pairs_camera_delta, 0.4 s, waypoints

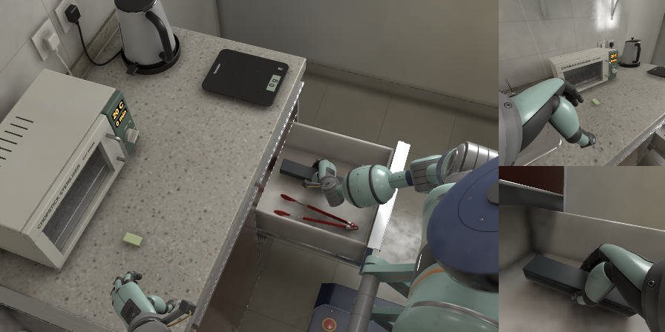R 218 31 1852, -32 23 92, 37 -86 34, 40, tips 14 18 124, 21 73 125, 4 74 124, -12 74 122. L -190 247 1060, 19 8 98, 83 52 -20, 70, tips 15 -4 124, 21 -89 125, 4 -90 126, -12 -90 122. Camera 1987, -5 -54 -84

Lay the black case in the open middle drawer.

R: position x=-9 y=+7 z=+15 rotation rx=+0.0 ry=-0.1 rz=+0.1 grip=-15 thumb thumb_x=+1 thumb_y=+40 thumb_z=-15 index index_x=+0 index_y=-21 index_z=-5 middle middle_x=+0 middle_y=-11 middle_z=-3 ring ring_x=+0 ring_y=-6 ring_z=-2 | L: position x=+0 y=+0 z=+0 grip=+1 thumb thumb_x=-1 thumb_y=-1 thumb_z=+0 index index_x=+0 index_y=+0 index_z=+0 ring ring_x=+0 ring_y=+0 ring_z=+0
